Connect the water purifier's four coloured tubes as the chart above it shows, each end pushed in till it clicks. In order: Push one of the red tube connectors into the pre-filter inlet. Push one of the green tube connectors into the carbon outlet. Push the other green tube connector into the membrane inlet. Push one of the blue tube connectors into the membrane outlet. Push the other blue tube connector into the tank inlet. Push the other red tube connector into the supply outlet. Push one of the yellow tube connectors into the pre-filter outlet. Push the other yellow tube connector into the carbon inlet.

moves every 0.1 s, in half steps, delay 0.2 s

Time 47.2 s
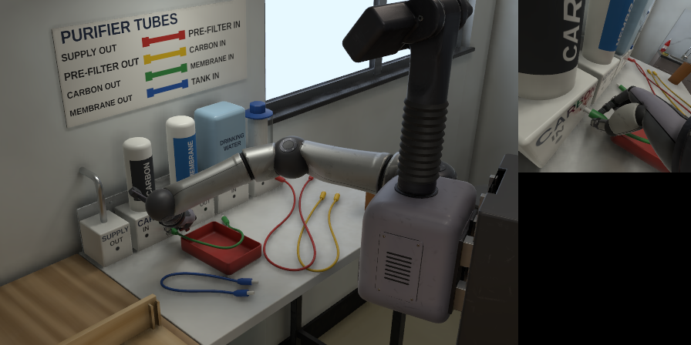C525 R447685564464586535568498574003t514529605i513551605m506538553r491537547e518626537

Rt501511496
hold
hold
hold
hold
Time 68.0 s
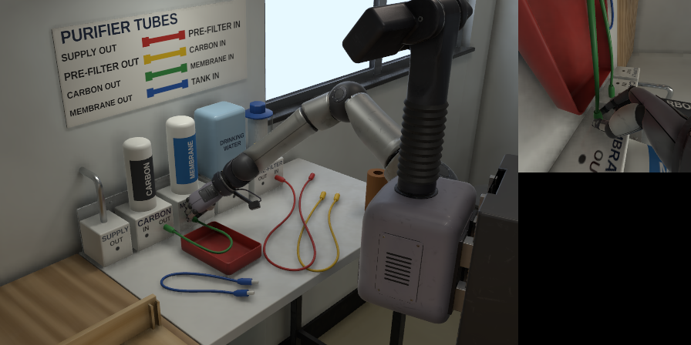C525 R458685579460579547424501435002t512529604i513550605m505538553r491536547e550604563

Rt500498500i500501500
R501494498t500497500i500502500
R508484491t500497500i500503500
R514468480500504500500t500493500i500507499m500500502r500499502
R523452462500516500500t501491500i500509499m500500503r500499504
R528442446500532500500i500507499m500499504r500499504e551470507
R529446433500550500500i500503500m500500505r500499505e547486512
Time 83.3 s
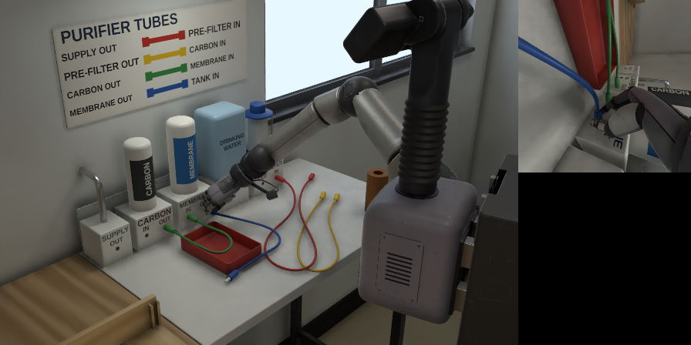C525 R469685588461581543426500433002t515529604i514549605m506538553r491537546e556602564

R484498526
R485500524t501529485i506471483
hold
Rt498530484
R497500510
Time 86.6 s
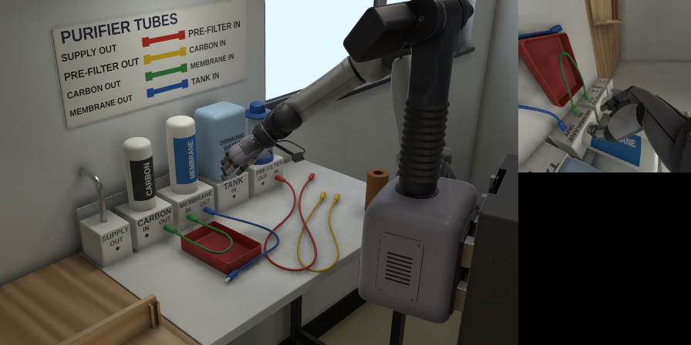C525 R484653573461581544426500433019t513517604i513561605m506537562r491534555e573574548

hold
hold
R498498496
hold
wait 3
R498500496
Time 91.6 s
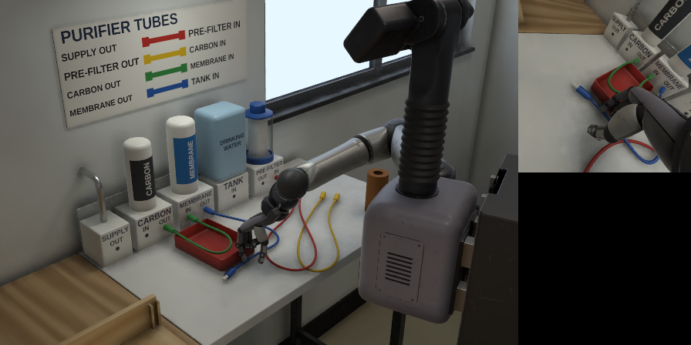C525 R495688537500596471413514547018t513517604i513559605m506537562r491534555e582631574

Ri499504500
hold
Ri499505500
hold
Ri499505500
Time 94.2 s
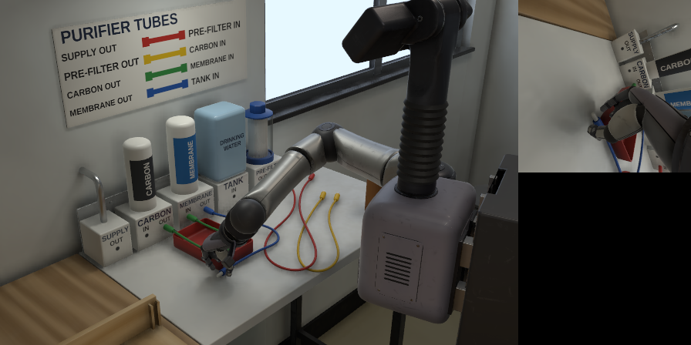C525 R478690527513597520416501554019t513518604i512561605m506537562r491534555e541628562

hold
hold
R501500498
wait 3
Rt500504500i500496500
Ri500495500
Rt500504500
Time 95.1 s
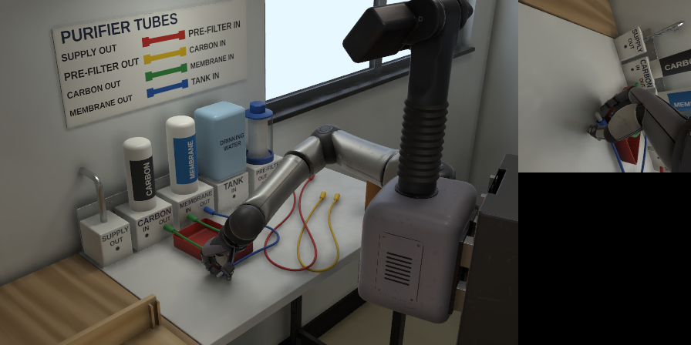C525 R478692528513597520416500554019t513518604i512561605m506537562r491534555e540629562

Rt500504500i500494500
Rt500504500i501494500
Rt500504500i501494500
Rt500504500i501494500
Rt500504500i501494500
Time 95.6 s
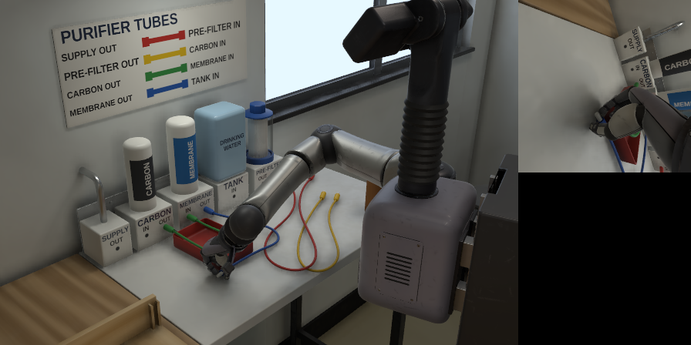C525 R478692528513597520416500554010t513524604i513555606m506537562r491534555e540629562

Rt500504500i501493500
Rt500504500i501493499
Rt500504500i501492499
Rt500504500i501493499
Rt500503499i501496499
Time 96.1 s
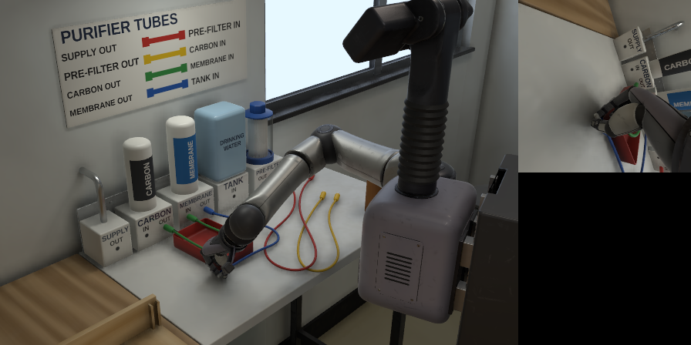C525 R478692528513597520416500554001t513529605i513548606m506537562r491534555e540629562

Rt501508497i502491496m500500499r500500499
Rt501513495i502486494m500500497r500500497
Rt502515494i502487494
Ri502489495m500500497
Rt502515495i502490495m500500497r500500498
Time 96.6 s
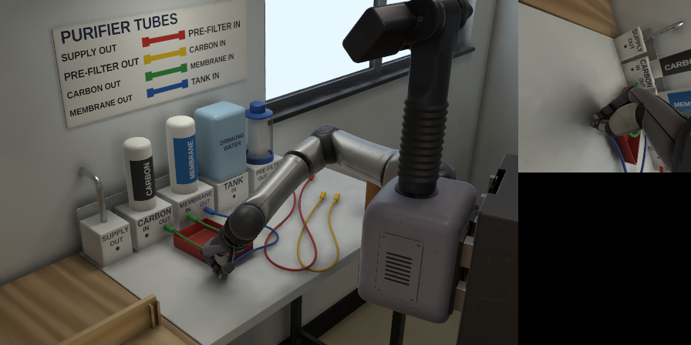C525 R478692528514597520416500554000t512528605i514543605m506537560r491534554e540629562

Ri502488494r500500498
hold
Rt502511496i502489495m500500497r500500498
Rt502513496i502488495r500500498
Rt502514495i502487495
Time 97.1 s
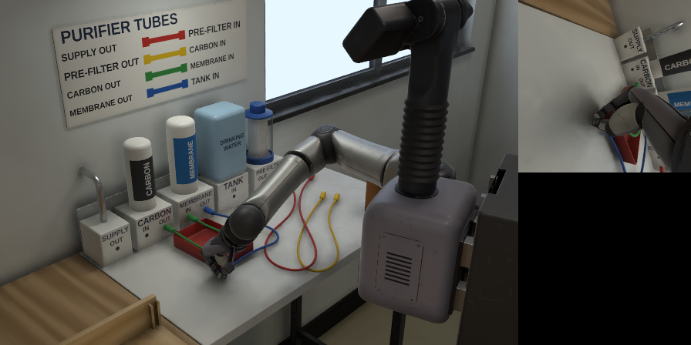C525 R478692528514597520416500554000t513530604i514545605m506537557r491534551e540629562

R495500493m500500498r500501498
R489500486499502502500t502513495m500501498
R479500475497502503500e478514482
R469500465495504503500
R465500461495506503500r500501499
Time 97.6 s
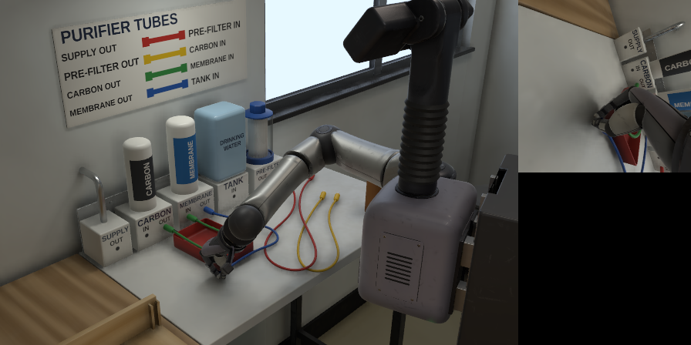C525 R477692527513597520416500554000t513530604i514545605m506537553r491535548e539629561

R462500461493510505500
R464500468493510505500t501511496i502488495r500501499
R469502475495510503500t502513495i503487494
R477502484496508502500
Rt502512496i502488495
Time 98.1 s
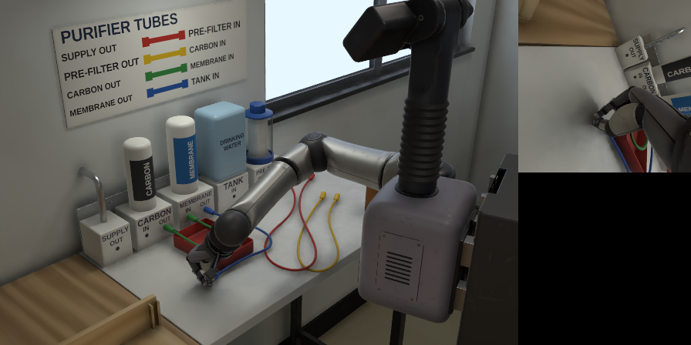C525 R470692520512598516419500558000t513530604i514545605m506538553r491536547e533631556

Rt502513496i500487495
R500502497
hold
Rt502514495i502488495
hold
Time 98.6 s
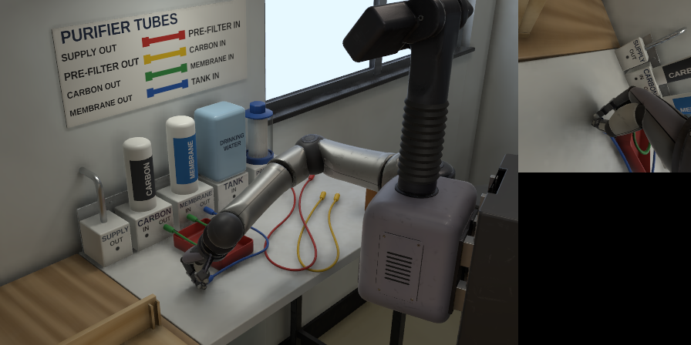C525 R467692518511598514421501561000t513530604i514545605m506538553r491536547e530632554

hold
R501502508500502500500
R502502517500504500500
R507502526502506501500
R511500527
R513500526500504500500
R512500520
R508500512
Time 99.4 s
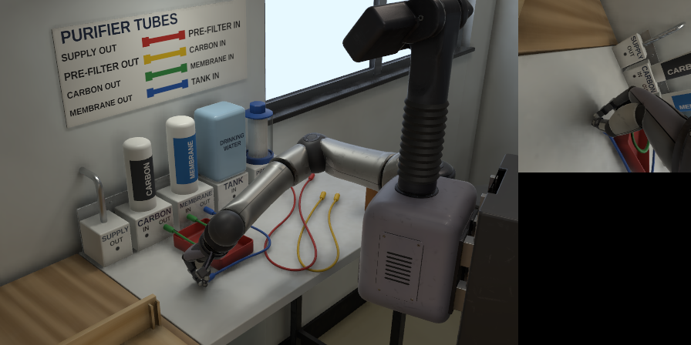C525 R468692521511598514422500563000t513530604i514545605m506538553r491536547e532631555

hold
hold
hold
hold
Rt501511496i502490496
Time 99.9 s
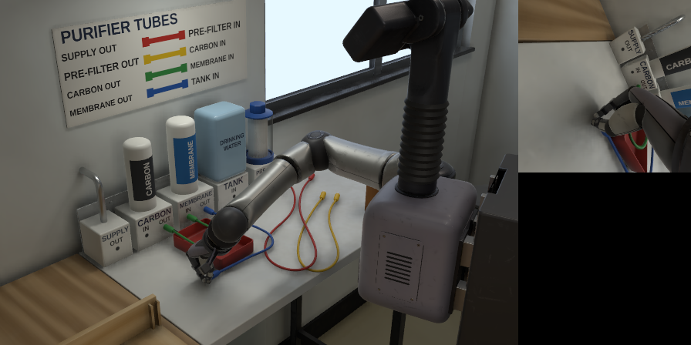C525 R470692524511599513423500563000t514530604i514545605m506538553r491536547e534631557

Rt500504499i500496499
Rt500499500i500501500
Rt500498500i500502500
Rt500497500i500503500
Rt500496500i499505500
Rt500490500i499514500m500500502r500499503
Rt499489500i499515500m500499506r500499504
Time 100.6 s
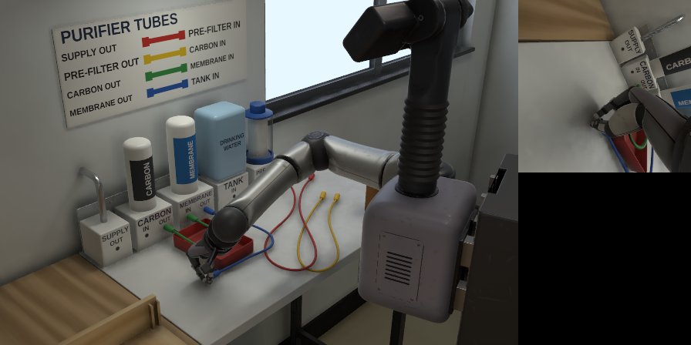C525 R470692524511598513423500563002t514527604i514546605m506538553r491536547e534631557

Rt499489499i499515499m500499504r500500505
Rt499495500i499510499m500499506r500499505
R501500498t500502500m500500505r500499504
Ri500498501r500499503
Rt500505500i500494501
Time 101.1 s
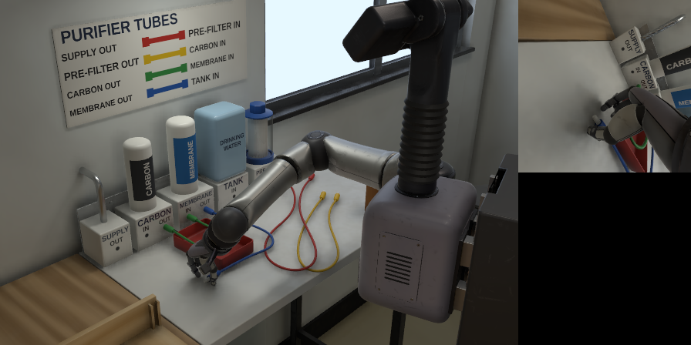C525 R470692524511598513423500563022t513515604i512563604m506537558r491535552e534631557

Rt500505500r500500501
Rt500502500i501499500
Rt500507499i501494499
Rt501511497i502489497m500500497r500500498
Rt501514497i502486497
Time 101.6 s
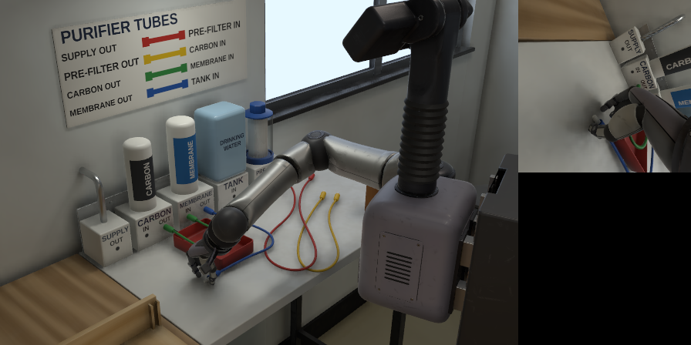C525 R470692524511598513423500564016t513521604i512561605m506537562r491534555e534631557

Rt500495501i500502501m499500501r500500501
Rt499491502i499507502m499500502
Rt499489502
Ri499505501m500500501
Ri499504501
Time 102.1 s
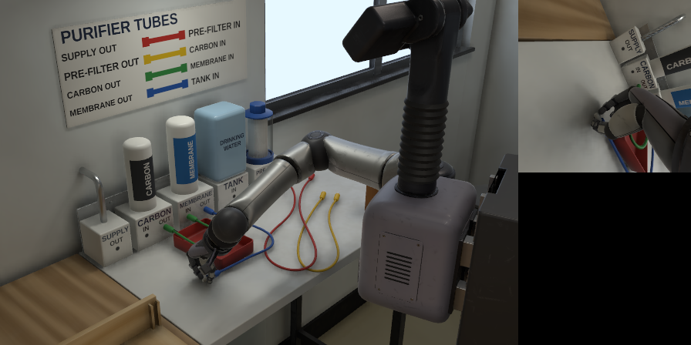C525 R470692524511598513423500563004t513528603i514553604m505537560r491534554e534631557

R500502500
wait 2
R509502505e508506506
R520502511501500498500e516508513
R530502520503500497500
R538502523503498497500
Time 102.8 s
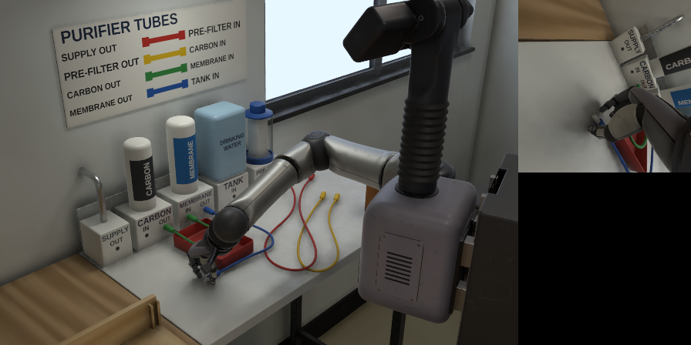C525 R470692524511599513423500563016t512520604i513559605m505537562r491534556e534631558

R542502508496492502500
R543502491489484507500
R542502480479480514500
R540502476472480519500i500498499
R535502479465482521500i500497499
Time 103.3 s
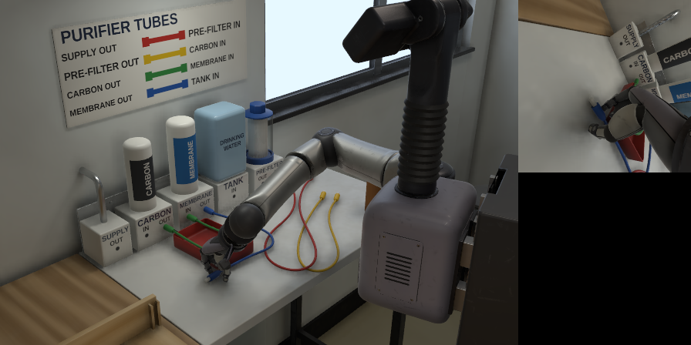C525 R478692526508599512419500559017t512520604i512562606m505537562r491534556e541631562

R529502483462484521500i500496499
R523502488460488521500t500501500i500497500
R519502492460490521500e590526529
R515502494458492523500i500498500e585522522
R513504497458494523500e583520518
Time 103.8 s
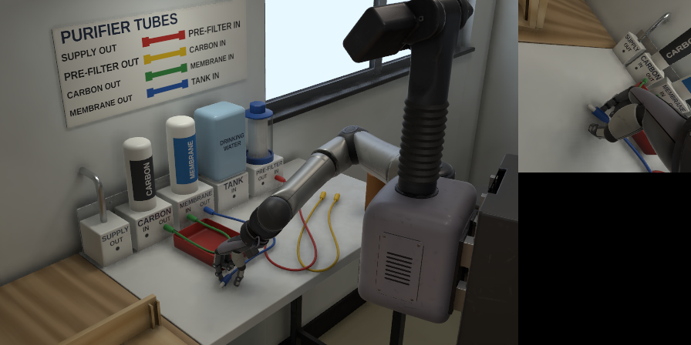C525 R483692522493599488413500549015t512520604i512559605m505537562r491534556e556633570

R510504500457496522500t500499500e578520512
R509506502458498520500e573522508
R506506502458498520500t500497501e567518506
R505506504462498518500
R503506503469498516500
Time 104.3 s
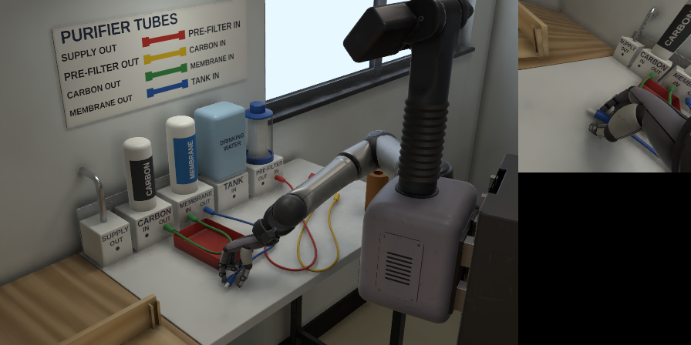C525 R485692521479589459411500546014t513521604i512558605m505537562r491534556e572637573

R504506501476500511500i500499500
hold
R501504498492500504500
Rt498498500i500499500
hold
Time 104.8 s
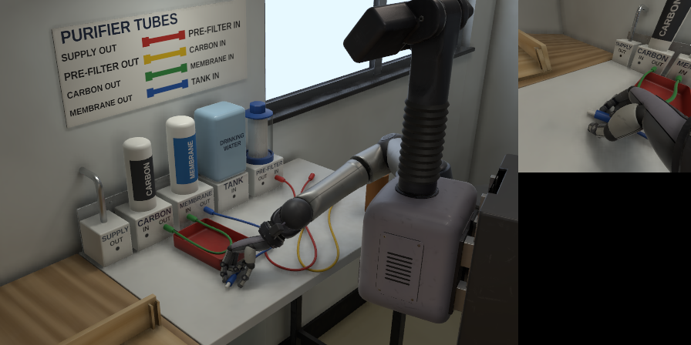C525 R485692521472578444411500545015t514520605i513558605m505537562r491534556e581639573

hold
R510502510
R521502522i500500501
R531502535500498500500t497499500
R535502539i500501500
R527502530
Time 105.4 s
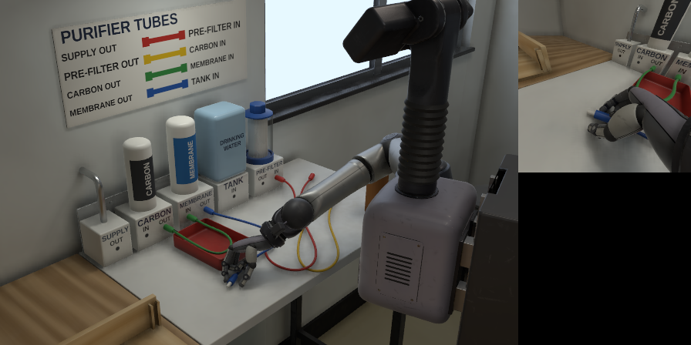C525 R486692522471577443411500545015t514519605i513558605m505537562r491534556e583639573

hold
hold
Rt497500499
hold
hold
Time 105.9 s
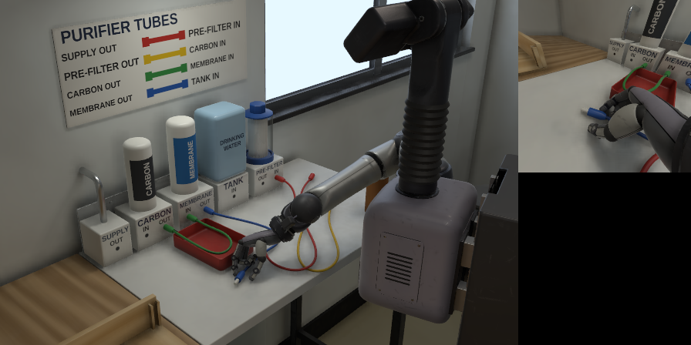C525 R491692528471576442410500544016t513519605i513559605m505537562r491534556e589636573

Rt497500500
hold
hold
hold
Rt499504500i500495500
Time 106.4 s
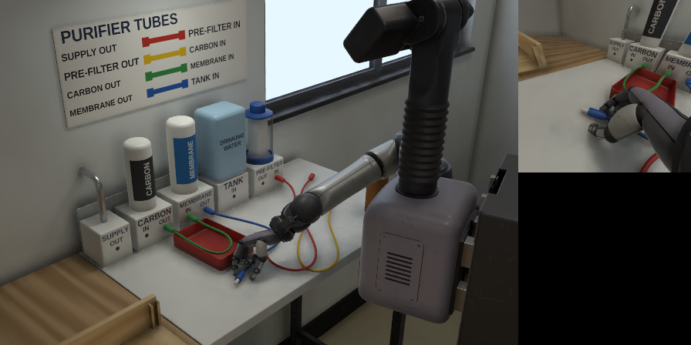C525 R491692528471576442410500544016t513520604i513559605m505537562r491534556e590636573

Rt500504500
Ri500495500
Rt499505500i500494500
Rt499504500i500494500
Rt499504500i500494500
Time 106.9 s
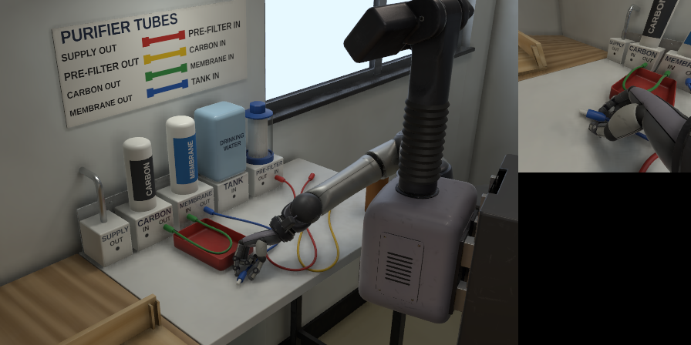C525 R492692528472576442410500544011t513522604i513555606m505537562r491534556e590636573

Rt499504500i500493500
Rt499501500i500497499
Rt500510497i502488496m500500499r500500499
Rt502519492i504480490m500500497r500500497
Rt502526489i505476487
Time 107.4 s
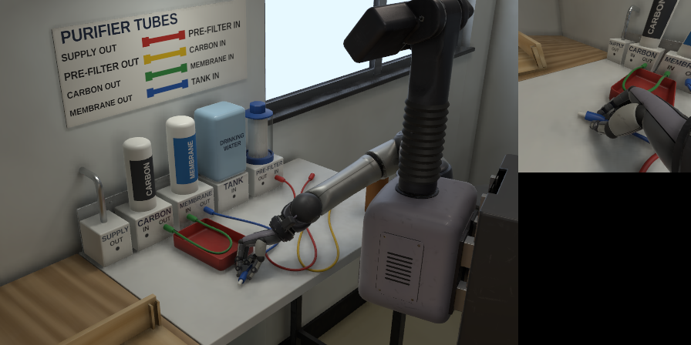C525 R491692528471576442410500544005t513525605i513550607m505537562r491534556e590636573

Rm500500497
Rt501519494i503483493m500500497r500500498
Rt501520493i503481492r500500498
Rt502523491i504479490m500500497r500500498
Rt502525489i502475487r500500498
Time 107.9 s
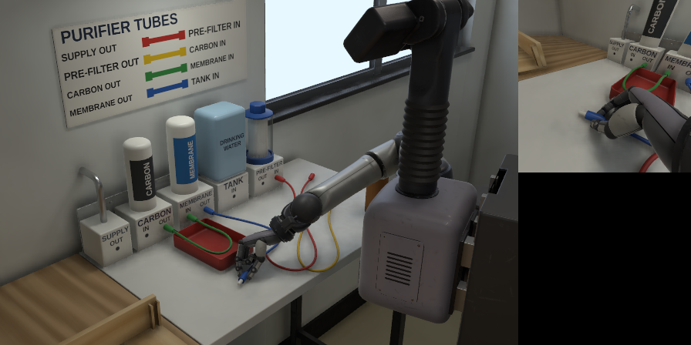C525 R492692528472576442410500544003t514526604i514547605m505537559r491534553e590636573

Rm500500498r500500498
Rm500500498r500501498
R498498499m500500498r500501498
R500486503
R502468507
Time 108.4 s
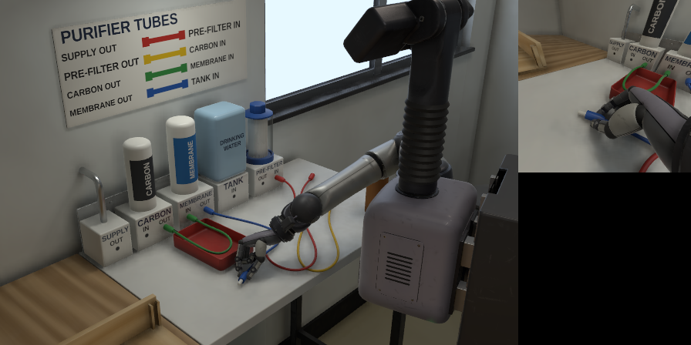C525 R491692528472576442410500544003t514527604i514548606m505537555r491534549e590636573

R504450521498504499500t502518494i502482492m500501498r500501498
R505438538498510496500t501511497i501488496
R506432566497522495500m500501499
R508430589497534495500t502512496
R509438600497548495500
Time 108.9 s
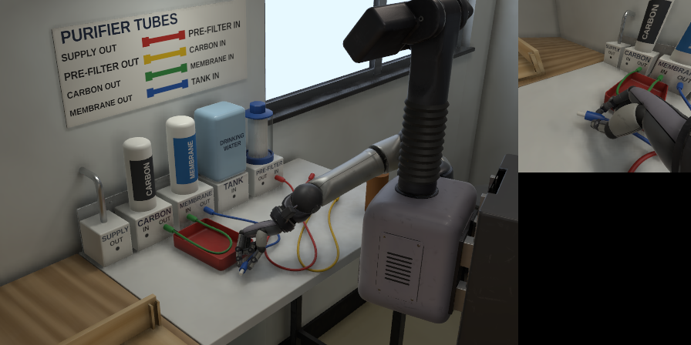C525 R492686531471576442411501546004t513527604i516548606m505538552r491536547e593633573

R511452601499558494500
R510468593499564494500
R510480583502566494500t502514495i502485494
R509488572502568494500t502517494i503483492
R510494564504568495500t502519493i504480491
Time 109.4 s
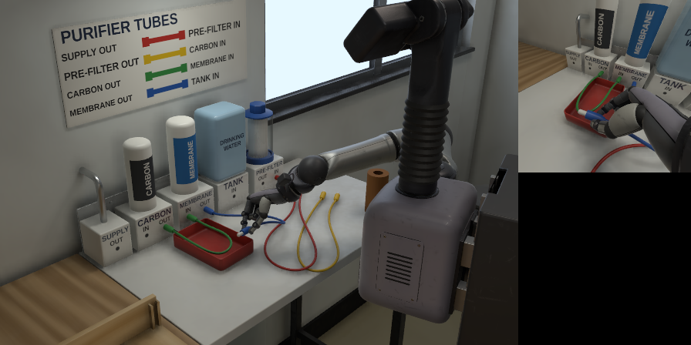C525 R494675551457577453431506572004t514527604i513549606m505538552r491536546e602630571

R510498557504568495500t502522492i504479490
R511500553504568495500t503524490i505477488
R513502547505568497500t503525490i505476488
R517504542505568497500
R520508539506568499500t502525489
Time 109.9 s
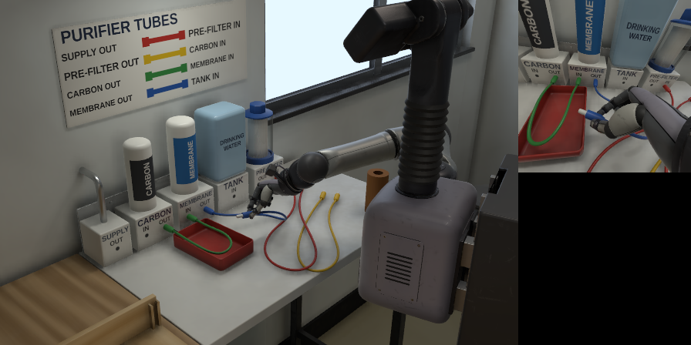C525 R496674565443579478473506596004t514527604i513548605m505538552r491536546e600629571

R524510537507568501500
R524512537507568501500t502523491i505478490e452510508
R524512540507568501500t501520492i504480491
R519516544506568502500t501518493i504482492
R512520548506566502500t500515495i503484494
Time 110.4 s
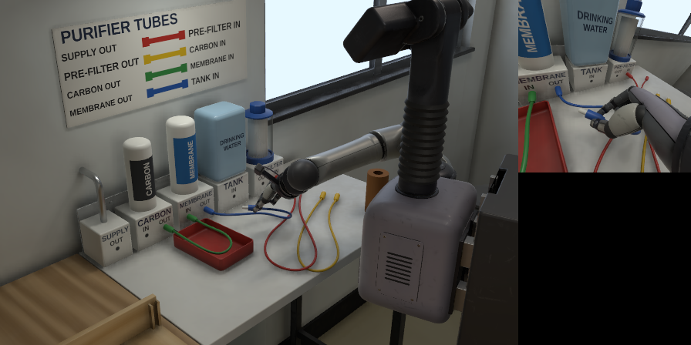C525 R500675575441580510520503598003t514527604i513548606m505538552r491536546e591630573

R500526554504564501500t500511497i502488496
R488528560504562501500
R474530564503556500500
R463530565503548500500t500512496
R458526558501536498500t500515495i502486494e428520488
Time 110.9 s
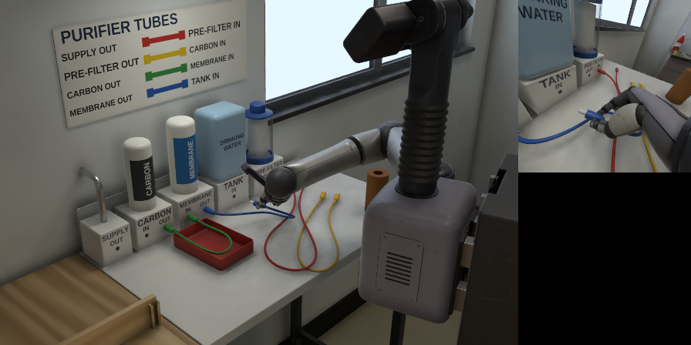C525 R502680587451578538562501578004t514526605i513548606m505538552r491536546e578632574

R458520551500526500500t500517494i503483493
R466512539500516500500t501520492i504481491
R472504529t501522491i504479490
R482500516t501524490i505477489
Rt501525489i505476487
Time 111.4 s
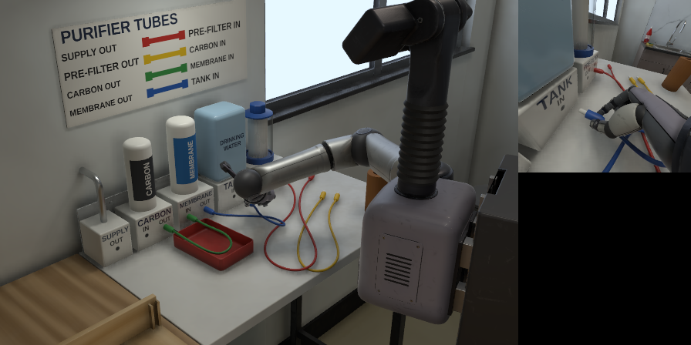C525 R496685599463578550580500560004t514527605i513548606m505538552r491536546e563635572

Rt500522491i504478490
Rt499514495i502485494
Rt499511497i502488496
hold
Rt499512496
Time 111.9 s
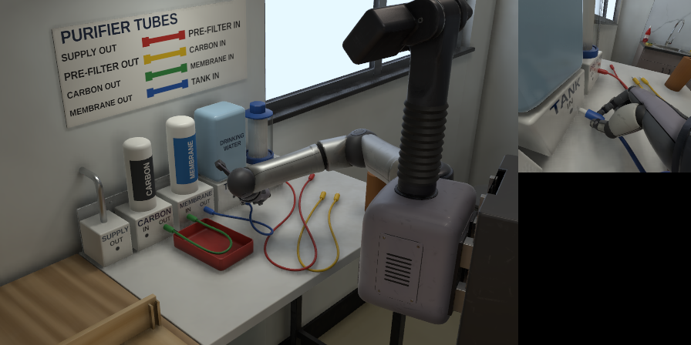C525 R493686602464578551581500558004t515527604i513548606m505538552r491536546e561636571

hold
hold
hold
hold
hold
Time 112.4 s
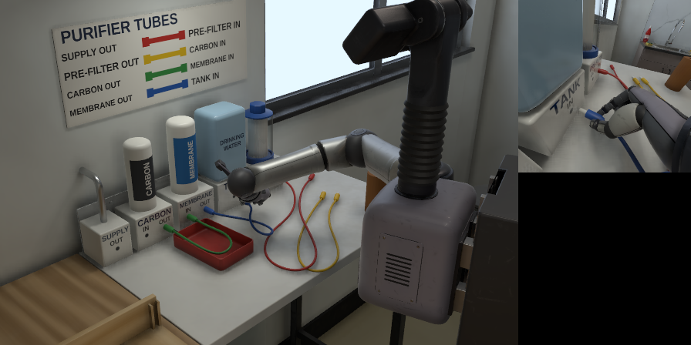C525 R493686602464578551581500558004t514526605i513548606m505538552r491536546e561636571

hold
R495496496
R490494497
R485494496
R484494497
R487496500
R487496503
R489498507
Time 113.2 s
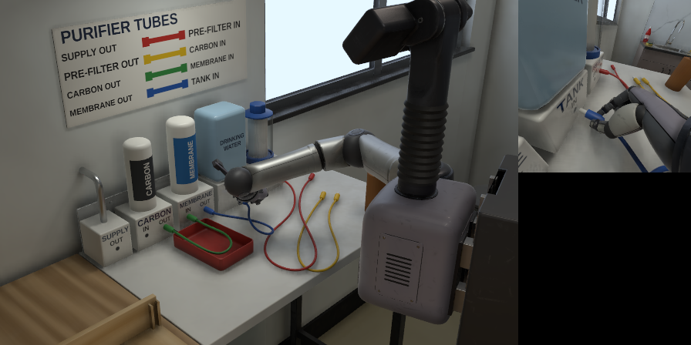C525 R491685602464578551581500558004t514526605i513548606m505538552r491536546e559635571

R491498508
R493498505t498512496
R496498502
hold
hold
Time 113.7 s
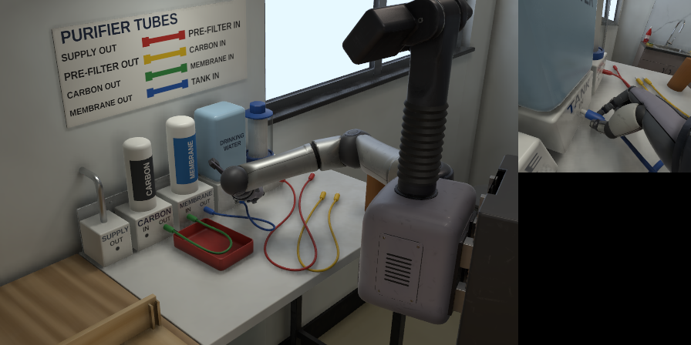C525 R489685603464578551581500558004t514526604i513548606m505538552r491536546e557635570

Rt499515495i503485494
Rt499517494i503483493
Rt500520493i504480491
Rt501522491i504478489
Rt501524490i505476488
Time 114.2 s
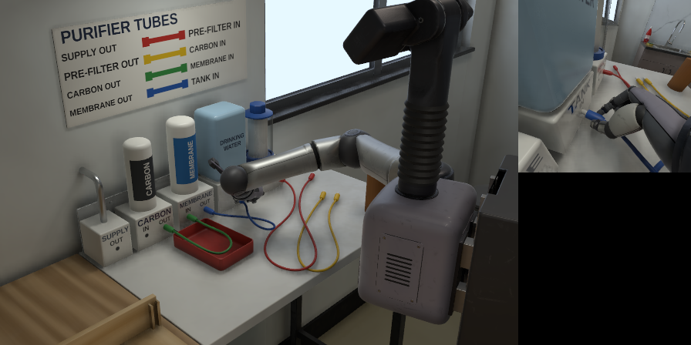C525 R488685603464578551581500558004t513527604i513548606m505538552r491536546e557635570

Rt501525489i505475487
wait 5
R502500501
R502500504
R505500507
R504500508
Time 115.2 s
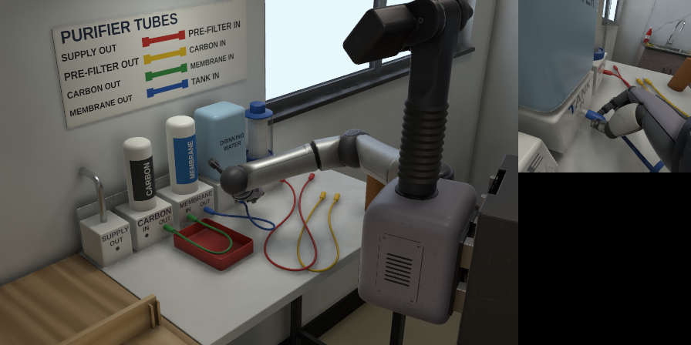C525 R488685603464578551581500558003t513527604i513548606m505538552r491536546e557635570

hold
R502500504
hold
hold
Rt505524490
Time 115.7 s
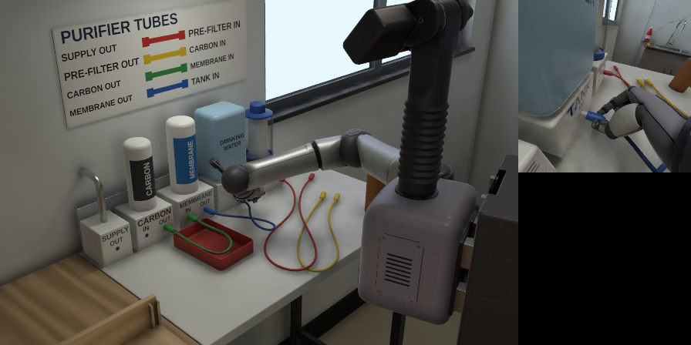C525 R489685604464578551581500558003t511527604i514548606m505538552r491536546e558635570

hold
hold
Rt506530485i506471483
R499498502t506531484i506470482
R495498506t506532484
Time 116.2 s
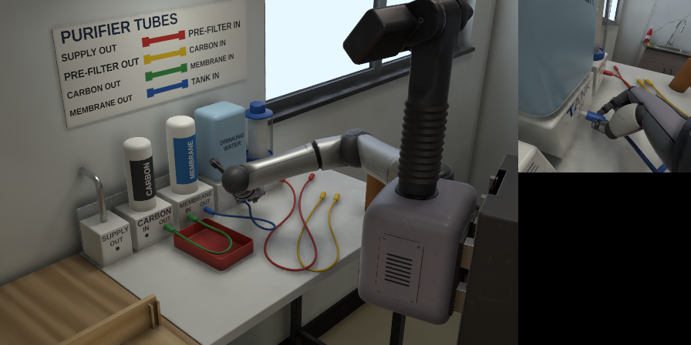C525 R489685604464578551581500558003t511527604i514548606m505538552r491536546e558635570

R488498508
R483498512
R479498514
R479498514
R477498515
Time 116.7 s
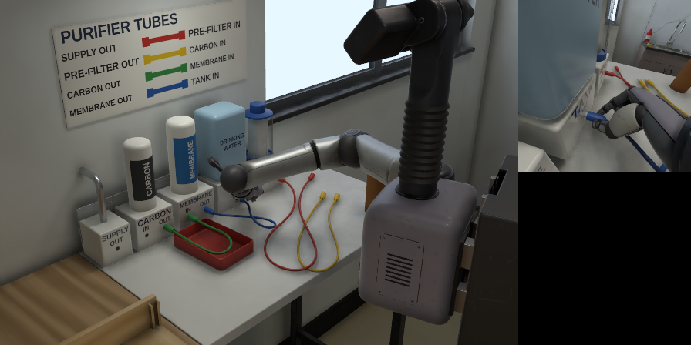C525 R488685606464578551581500558003t510528604i514548606m505538552r491536546e557635570

R477500515t510530485i507468481
R477502515
hold
R487500507t509529486
R492500504
